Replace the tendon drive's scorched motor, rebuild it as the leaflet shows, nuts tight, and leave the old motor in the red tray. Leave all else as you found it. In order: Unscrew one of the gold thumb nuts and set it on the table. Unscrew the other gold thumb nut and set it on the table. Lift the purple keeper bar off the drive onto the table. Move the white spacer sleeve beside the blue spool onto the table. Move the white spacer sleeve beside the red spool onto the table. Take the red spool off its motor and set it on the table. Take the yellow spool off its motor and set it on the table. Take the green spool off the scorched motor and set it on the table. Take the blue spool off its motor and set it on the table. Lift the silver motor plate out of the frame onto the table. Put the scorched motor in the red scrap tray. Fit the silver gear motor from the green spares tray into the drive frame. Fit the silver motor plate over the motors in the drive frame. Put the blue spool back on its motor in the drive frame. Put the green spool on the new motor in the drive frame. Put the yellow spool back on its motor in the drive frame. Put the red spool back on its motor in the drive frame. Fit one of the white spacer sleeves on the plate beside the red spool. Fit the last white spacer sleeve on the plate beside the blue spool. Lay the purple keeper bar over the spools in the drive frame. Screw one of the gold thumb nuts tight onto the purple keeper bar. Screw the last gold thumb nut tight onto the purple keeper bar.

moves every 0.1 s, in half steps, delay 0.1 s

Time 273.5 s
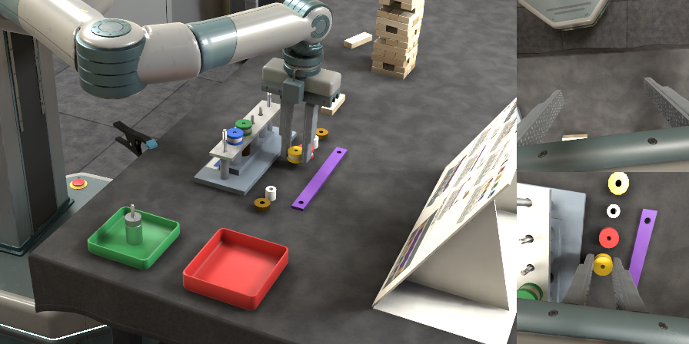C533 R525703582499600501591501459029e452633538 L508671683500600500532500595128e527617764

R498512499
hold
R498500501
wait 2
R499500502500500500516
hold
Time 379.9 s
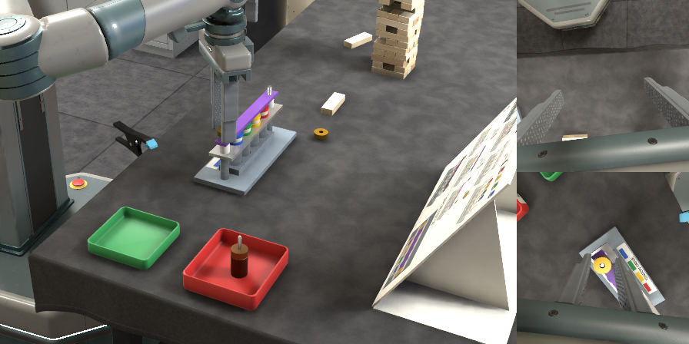C533 R493681566500600500464500593034e421626521 L507671682500600500532500595128e527617764

hold
hold
R499498502500524500500
R499498502500568500500e502496501
R498498501500608500500
R498498501500628500500
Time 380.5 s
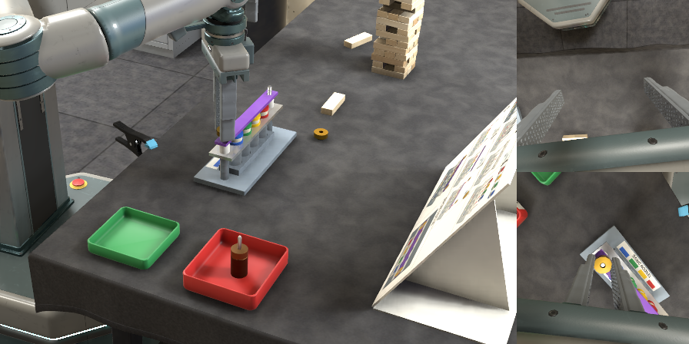C533 R493681566500600500477500597025e421625521 L507671682500600500532500595128e527617764

R498498501500634500500e500494500
R498498501500636500500
R498498501500636500500
R498498501500636500500
R498498501500636500500
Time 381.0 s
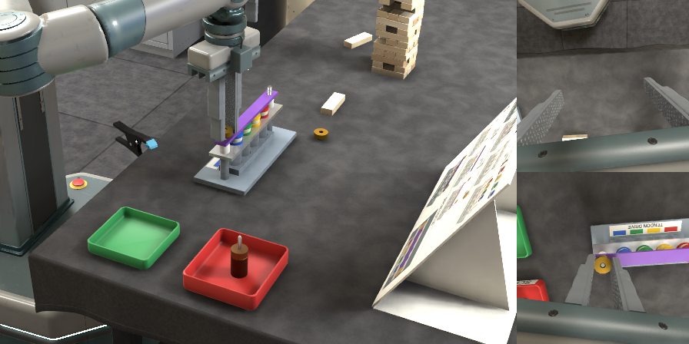C533 R493681566500600500568500573025e421624521 L507671683500600500532500595128e527617764

R498498501500638500500e502498501
R498498501500638500500
R498498501500636500500
R498498501500636500500e500492500
R498498501500636500500
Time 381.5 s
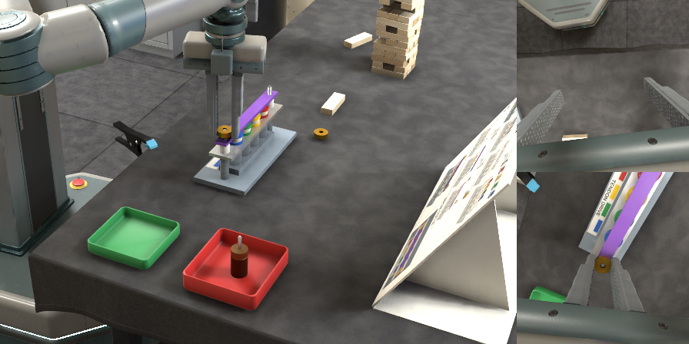C533 R493681566500600500598500481025e421624521 L508671682500600500532500595128e527617764

R498498501500636500500
R498498501500636500500
R498498501500636500500
R498498501500638500500e502498501
R498498501500636500500
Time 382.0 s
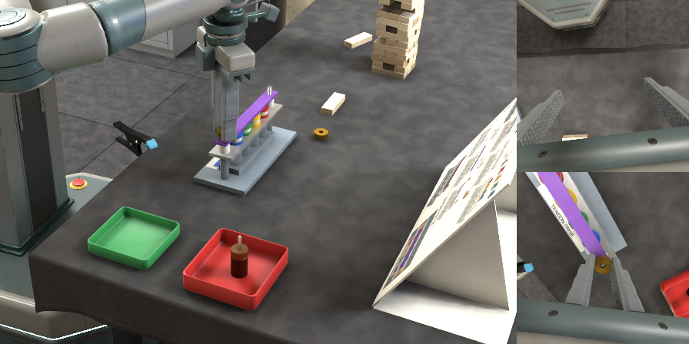C533 R493681566500600500535500407025e421623521 L508671682500600500532500595128e527617764

R498498501500636500500
R498498501500636500500e500494500
R498498501500638500500
R498498501500636500500
R498498501500636500500
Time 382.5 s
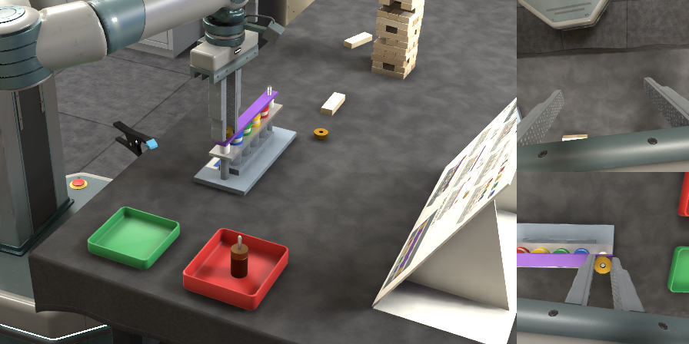C533 R493681566500600500439500421025e421622521 L507671682500600500532500595128e527617764

R498498501500636500500
R498498501500636500500e502496501
R498498501500636500500
R498498501500636500500
R498498501500614500500
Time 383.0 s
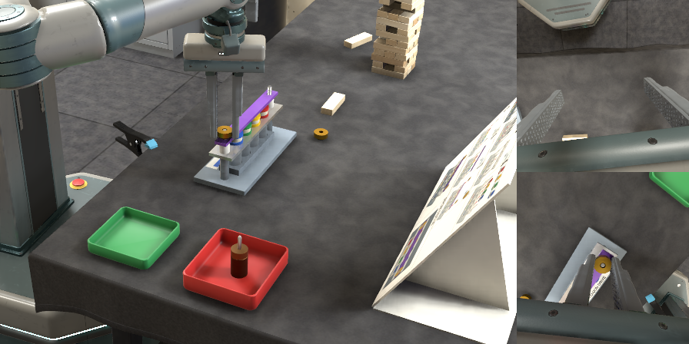C533 R493681566500600500400500510025e420621521 L508671682500600500532500595128e527616764

R498498501500570500500
R498498501500530500512
hold
hold
R499498502
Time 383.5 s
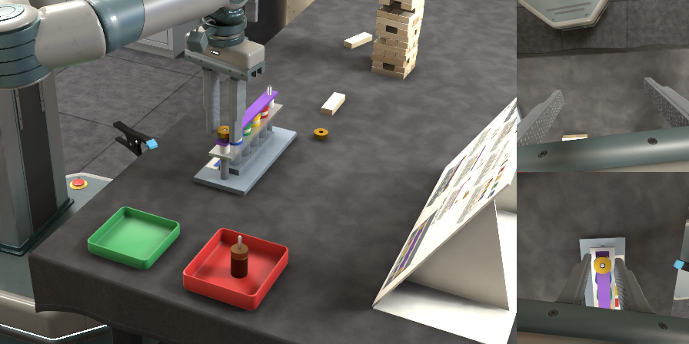C533 R493681566500600500418500557037e420621521 L507671682500600500532500595128e527617764

R499498502500474500500e502496501
R499498502500432500500
R499498502500392500500
R499498502500372500500
R499498502498366499500e504504501
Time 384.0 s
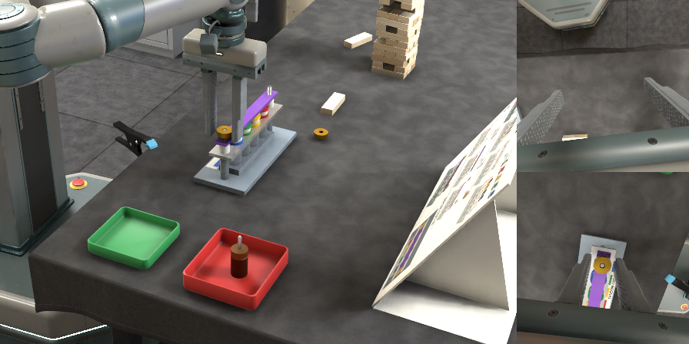C533 R493681566500600500404500529037e420621521 L507671682500600500532500595128e527617764

R498498501498364499500
R498496501500364500500
R498496501500364500500
R499498502500364500500e504504501
R499498502501362498500
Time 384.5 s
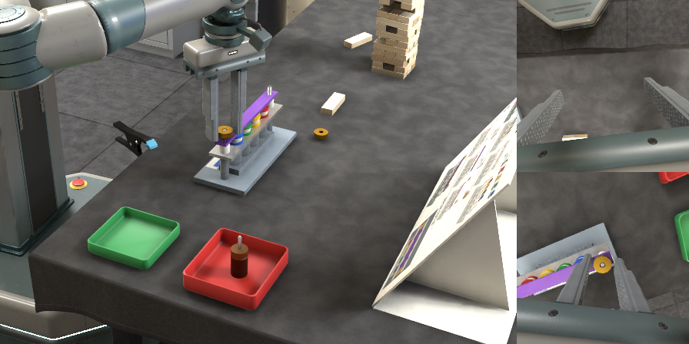C533 R493681566500600500424500435037e421622521 L507671682500600500532500595128e527617764

R499498502500362500500
R499498502500364500500e504504501
R499498502500364500500
R499498502500364500500
R498498501500364500500e502502501
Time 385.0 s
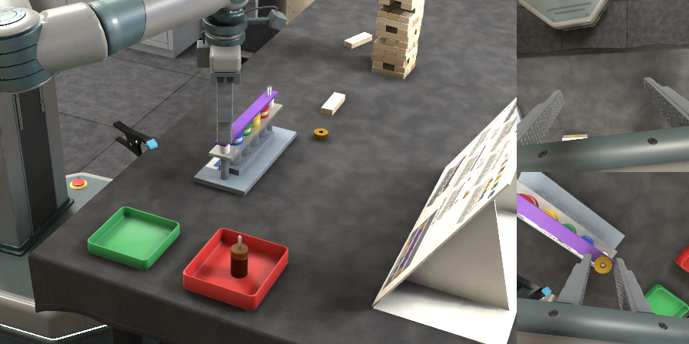C533 R493681566500600500516500401037e421623521 L507671682500600500532500595128e527617764

R498498501500364500500
R498498501500364500500
R499498502500364500500
R499498502500364500500e504504501
R499498502500364500500
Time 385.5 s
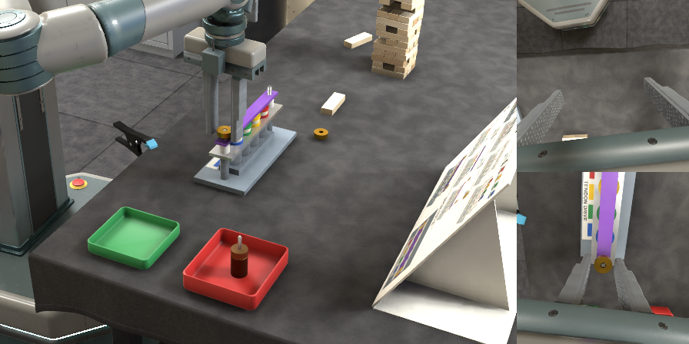C533 R493681566500600500592500462037e421624521 L507671682500600500532500595128e527617764

R498498501500364500500
R498498501500364500500
R498498501500364500500e502502501
R498498501500364500500
R499496502500364500500
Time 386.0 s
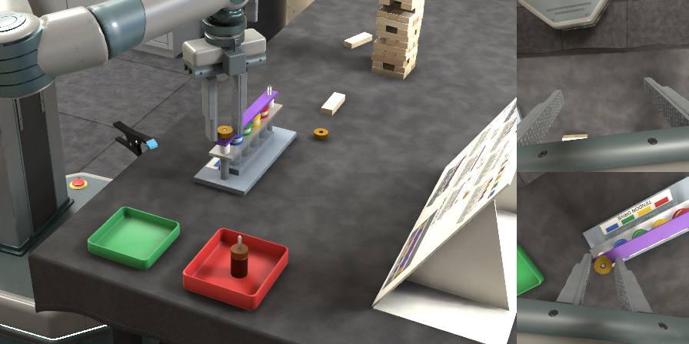C533 R493682566500600500581500558037e421625521 L507671682500600500532500595128e527617764

R499498502498364499500
R499498502498364499500e504504501
R498498501500364500500
R498498501500388500500
R498498501500430500500
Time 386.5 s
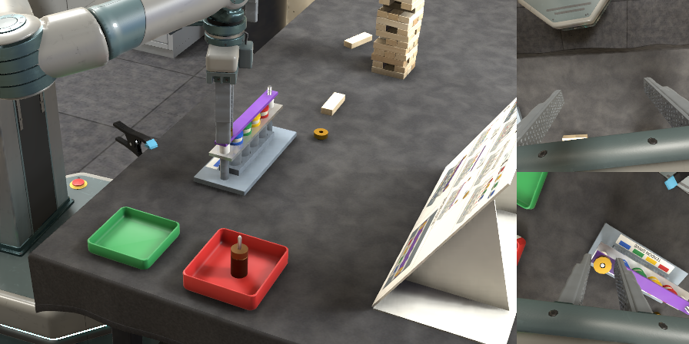C533 R493681566500600500494500600037e421625521 L507671682500600500532500595128e527617764

R499498502
hold
hold
hold
R498498501500500500463
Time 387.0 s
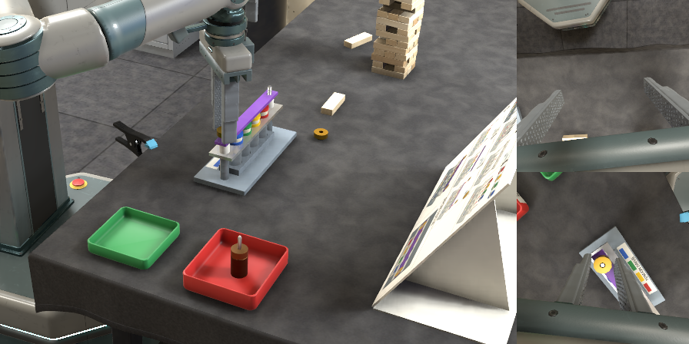C533 R493681566500600500464500593037e421626521 L507671682500600500532500595128e527617764

hold
hold
hold
R498498501500524500500
R498498501500568500500e500494500
R498498501500608500500
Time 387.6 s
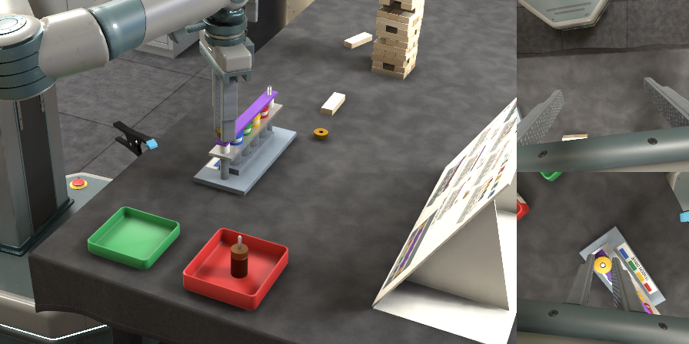C533 R493681566500600500466500594026e421626521 L508671682500600500532500595128e527617764

R498498501500630500500
R498498501500634500500
R499498502500636500500
R499498502500636500500e502496501
R499498502500638500500
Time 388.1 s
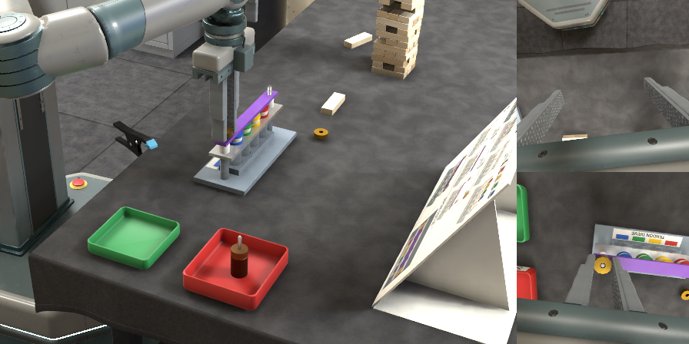C533 R493681566500600500552500586025e421625521 L507671682500600500532500595128e527617764

R499498502500636500500
R498498501500636500500
R498498501500636500500e500494500
R498498501500638500500
R498498501500638500500
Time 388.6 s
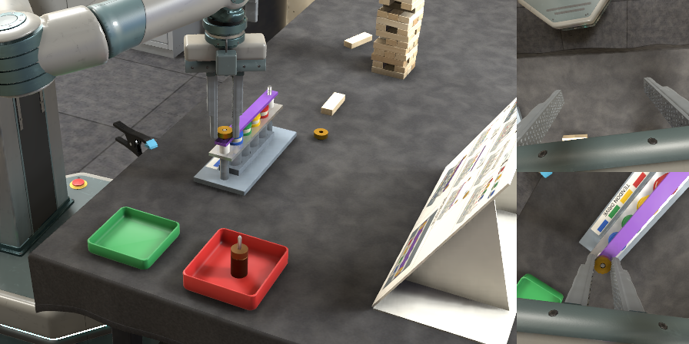C533 R493681566500600500600500501025e421624521 L508671682500600500532500595128e527617764

R498498501500636500500
R498498501500636500500
R498498501500636500500e502498501
R498498501500636500500
R498498501500636500500
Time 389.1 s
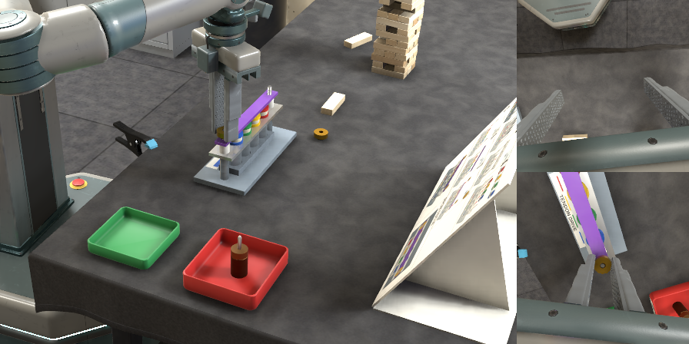C533 R493682566500600500553500415025e421623521 L508671682500600500532500595128e527617764

R498500501500636500500e500494500
R498500501500638500500
R498500501500638500500
R498500501500636500500
R497500503500636500500
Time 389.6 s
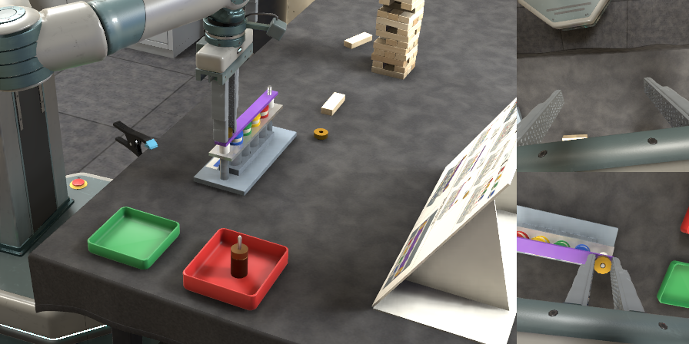C533 R493682566500600500456500410025e421622521 L507671683500600500532500595128e527617764

R497500503500636500500e500492500
R497500503500636500500
R497500503500636500500
R497500503500636500500
R497500503500636500500
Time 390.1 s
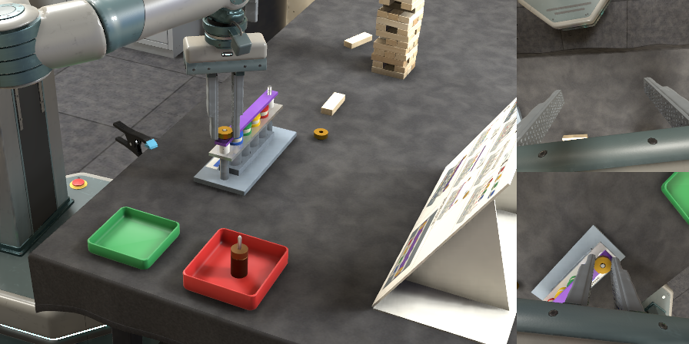C533 R493682566500600500400500490025e421621521 L507671682500600500532500595128e527617764

R497500503500612500500
R499500504500570500500
R499498504500530500512
hold
R499498502
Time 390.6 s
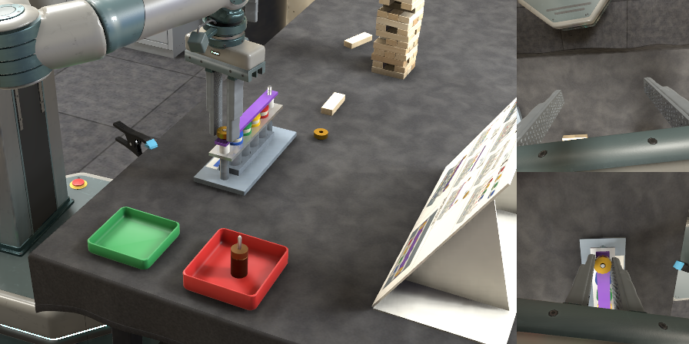C533 R493682566500600500418500557036e421621521 L507671682500600500532500595128e527617764

hold
R498498499500474500500
R498498501500432500500e502498501
R498498501500392500500
R499498502500372500500
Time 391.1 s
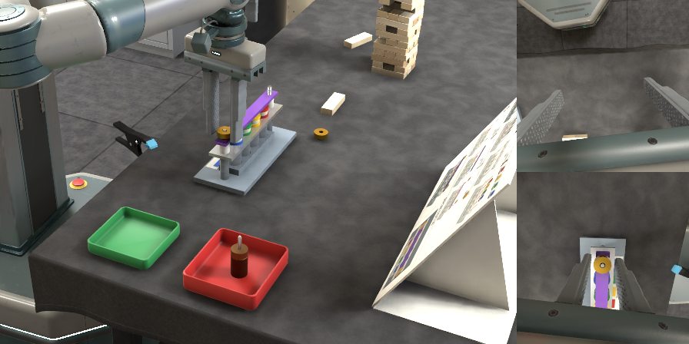C533 R493682566500600500411500546037e421621521 L507671682500600500532500595128e527617764

R499498502500366500500
R499498502500364500500e504502501
R498498501500364500500
R498498501501364498500
R498498501501364498500
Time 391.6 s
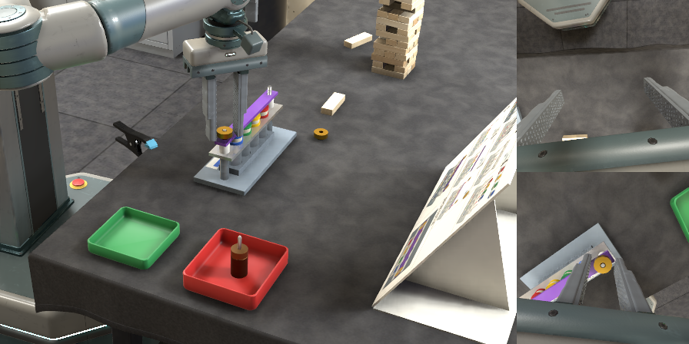C533 R493682566500600500412500452037e421622521 L507671682500600500532500595128e527617764

R499498502501364498500
R499498502498362499500e504502501
R499498502498362499500
R499498502500364500500
R499496502500364500500
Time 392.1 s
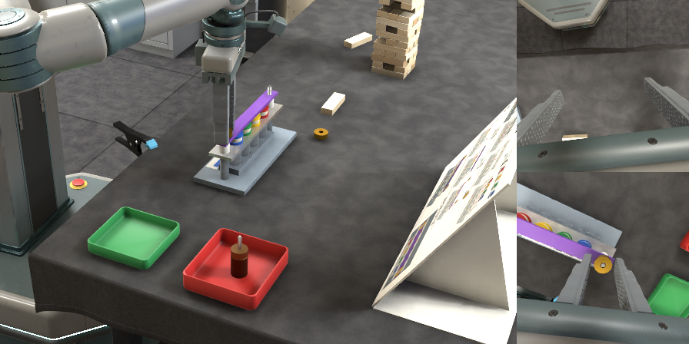C533 R493682566500600500495500400037e421623521 L507671682500600500532500595128e527617764

R498498501500364500500e502502501
R498498501500364500500
R498498501500364500500
R499498502500364500500
R499498502500364500500
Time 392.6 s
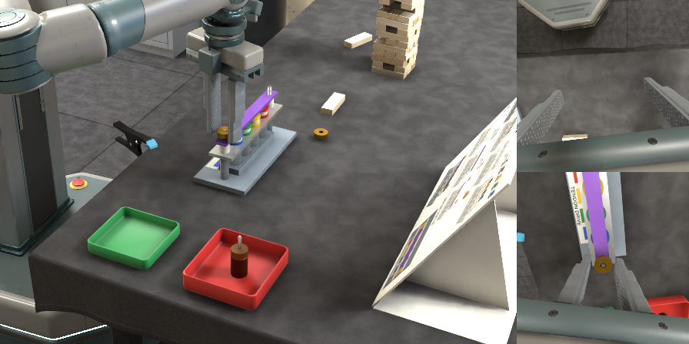C533 R493682566500600500582500443037e421623521 L507671682500600500532500595128e527617764

R499498502500364500500e504504501
R498498501500364500500
R498498501498364499500
R498498501498364499500e502502501
R499498502498364499500
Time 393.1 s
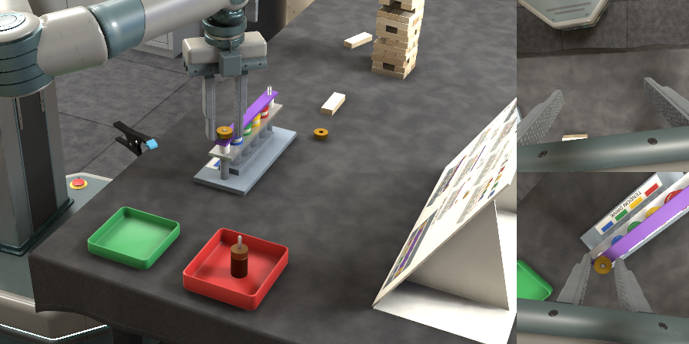C533 R493682566500600500592500540037e421625521 L507671682500600500532500595128e527617764

R499498502500364500500
R499498502500364500500
R498498501500364500500e502502501
R498498499498364499500
R498498501498388499500
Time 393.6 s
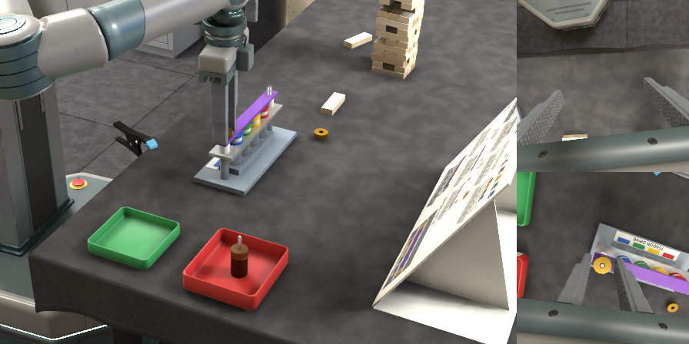C533 R493682566500600500514500599037e421625521 L507671682500600500532500595128e527617764

R499498502498430499500
R499498502
hold
hold
hold
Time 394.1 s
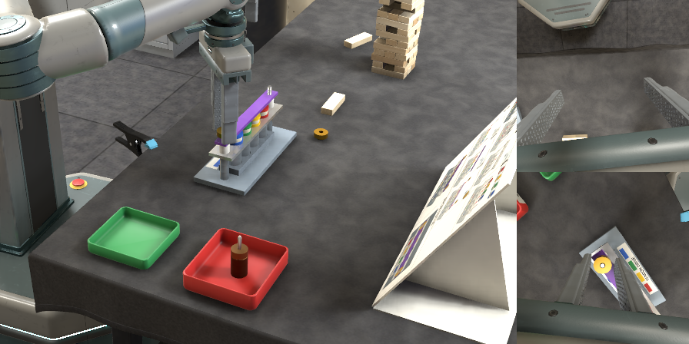C533 R493682566500600500464500593037e421625521 L507671682500600500532500595128e527617764

R498498501500500500463
hold
hold
hold
R499498502500524500500
R499498502500568500500
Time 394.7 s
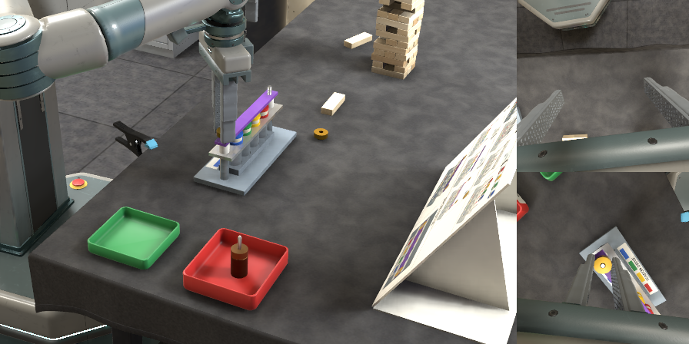C533 R493682566501600500464500593026e421625521 L508671682500600500532500595128e527617764

R499498502502608501500e505496504
R499498502502630501500
R499498502502634501500
R498498501500636500500
R498498501500636500500e500494500
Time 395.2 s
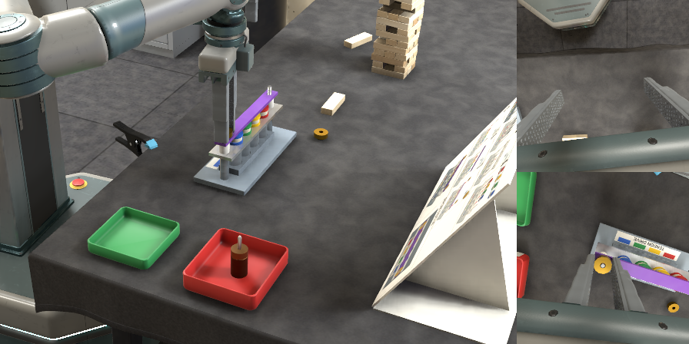C533 R493682566500600500534500594026e421625521 L507671682500600500532500595128e527617764

R498498501500636500500
R498498501500636500500
R498498501500636500500
R498498501500636500500
R498498501500636500500e502498501
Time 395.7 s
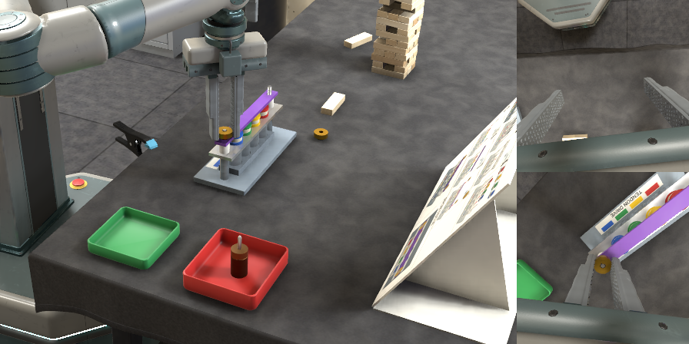C533 R493682566500600500598500521025e421624521 L508671683500600500532500595128e527617764

R498498501500636500500
R498498501500636500500
R498498501500636500500e500492500
R498498501500638500500
R498498501500638500500
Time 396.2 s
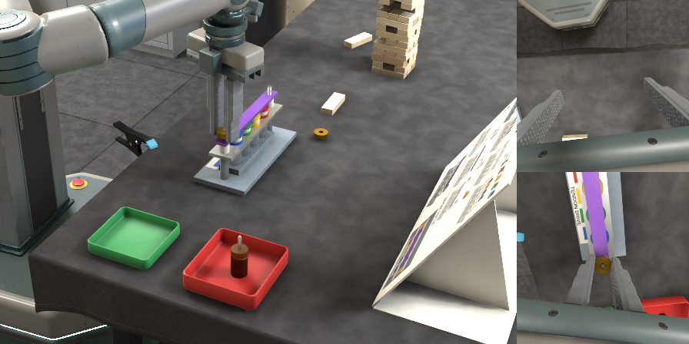C533 R493682566500600500570500428025e421624521 L508671682500600500532500595128e527617764

R498498501500636500500
R498498501500636500500
R498498501500636500500
R498498501500636500500e500492500
R498498501500636500500
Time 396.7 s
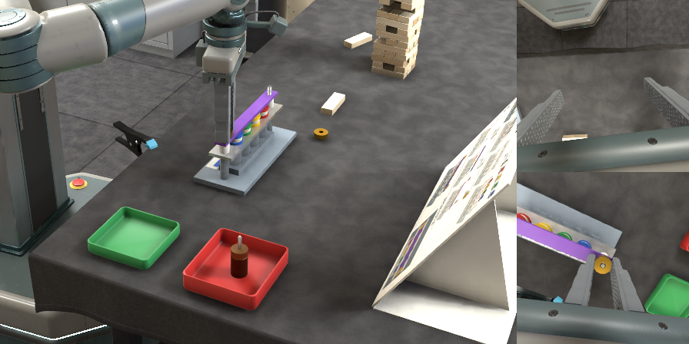C533 R493682566500600500475500403025e421623521 L508671682500600500532500595128e527617764

R498498501500636500500
R498498501500636500500
R498498501500636500500
R498498501500636500500
R498498501500636500500e502496501
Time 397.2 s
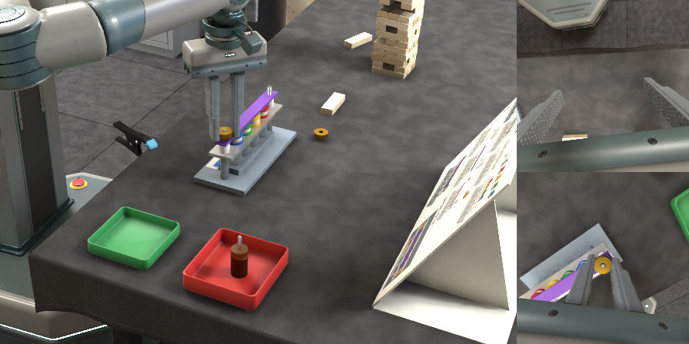C533 R493682566500600500405500470025e421622521 L507671682500600500532500595128e527617764

R498498501500636500500
R498498501500612500500
R498498501500570500500
R498498501500530500512
hold
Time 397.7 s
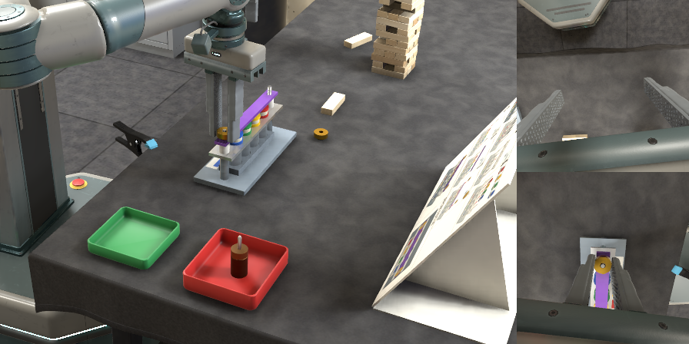C533 R493682566500600500416500554025e420621521 L507671683500600500532500595128e527617764

hold
R499498502
R499498502500476500500
R499498502500432500500
R499498502500392500500e502498501
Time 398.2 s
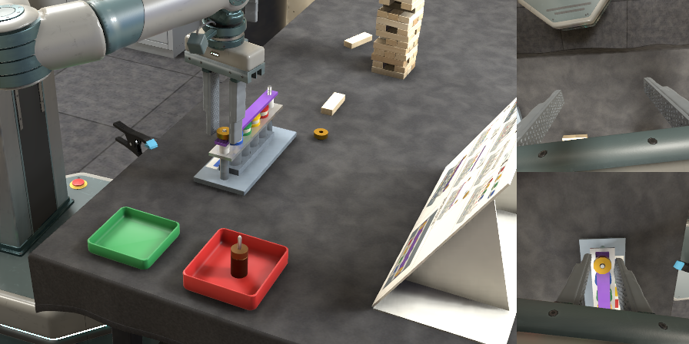C533 R493682566500600500417500555037e420622521 L507671682500600500532500595128e527617764

R499498502500372500500
R499496502500366500500
R499496502500366500500
R499498502501364498500
R498498501499364498500e500502500
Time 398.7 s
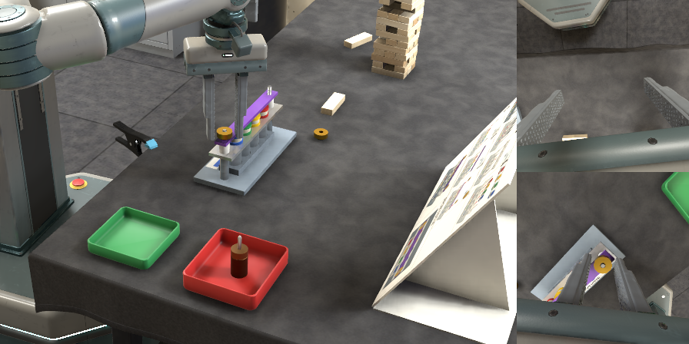C533 R493682566500600500405500470037e421622521 L507671682500600500532500595128e527617764

R498498501499364498500
R498496501498364499500
R498498501500364500500
R499498502500364500500
R499498502500366500500e502500501
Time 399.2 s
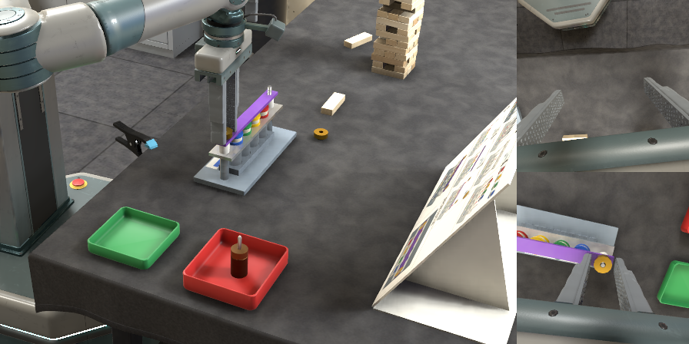C533 R493682566500600500475500403037e421623521 L507671682500600500532500595128e527617764

R499498502500366500500
R499498502500364500500
R499496502500364500500
R498498501500364500500
R498498501500364500500e502500501
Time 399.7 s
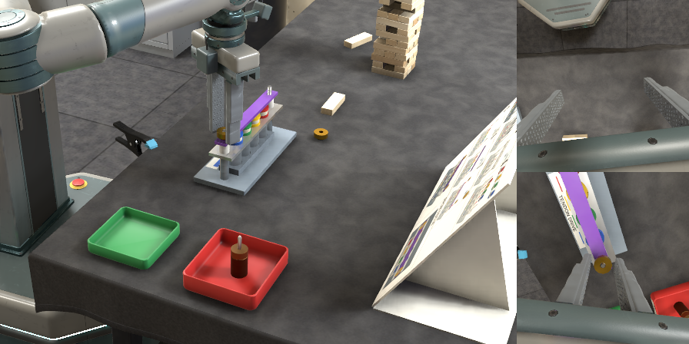C533 R493682566500600500569500427037e421623521 L507671682500600500532500595128e527617764

R498498501500364500500
R499496502498364499500
R499498502498366499500
R499498502500366500500
R498498501500364500500
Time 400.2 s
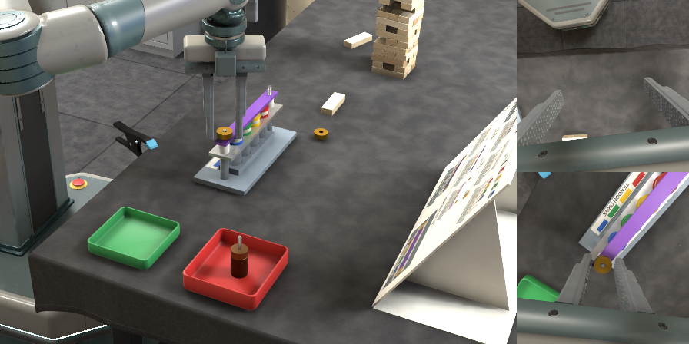C533 R493682566500600500598500520037e421624521 L507671682500600500532500595128e527617764

R498498501500364500500e502502501
R498498501500364500500
R499496502498364499500
R499498502498364499500
R499498502498364499500e504504501
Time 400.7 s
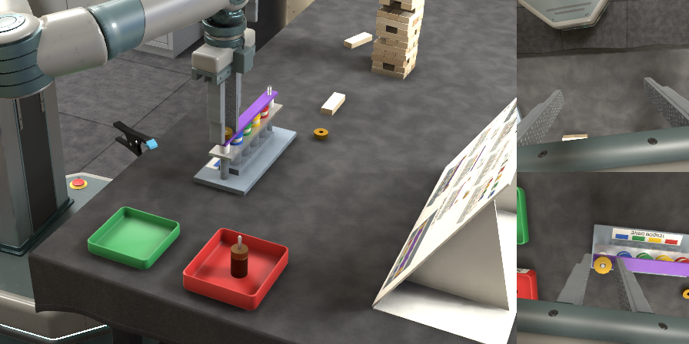C533 R493682566500600500536500593037e421625521 L507671682500600500532500595128e527617764

R498498501500390500500
R498498501500432500500
hold
hold
hold
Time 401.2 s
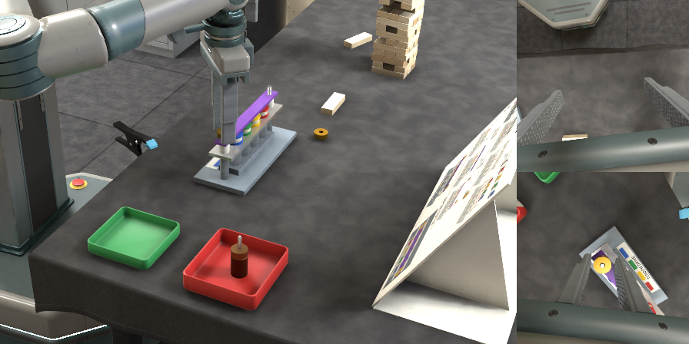C533 R493682566500600500467500594037e421626521 L507671682500600500532500595128e527617764

hold
R499496502500500500463
hold
hold
hold
R499498502500524500500
